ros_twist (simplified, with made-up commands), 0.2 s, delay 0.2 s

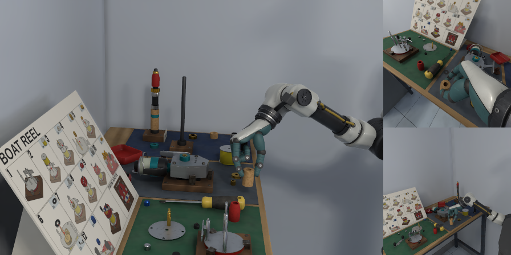R 531 -183 866, 5 45 -89, 99 -10 1, 12, tips 15 27 124, 15 63 126, 6 44 66, -10 41 58, -21 40 53. Base. Camera 953 853 1334, -24 -92 -31, -97 24 4

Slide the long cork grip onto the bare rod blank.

twist: {linear: {x: 0.029, y: -0.127, z: 0.056}, angular: {x: 0.00, y: 0.00, z: -0.61}}
gripper: {position: 0.000}
thumb: {thumb_x: 0.000, thumb_y: 0.000, thumb_z: 0.000}
index: {index_x: 0.000, index_y: 0.000, index_z: 0.000}
middle: {middle_x: 0.000, middle_y: 0.005, middle_z: -0.003}
ring: {ring_x: 0.001, ring_y: 0.006, ring_z: -0.007}
little: {little_x: -0.002, little_y: 0.005, little_z: -0.004}
cmd_vel: {linear: {x: 0.000, y: 0.000}, angular: {z: 0.00}}
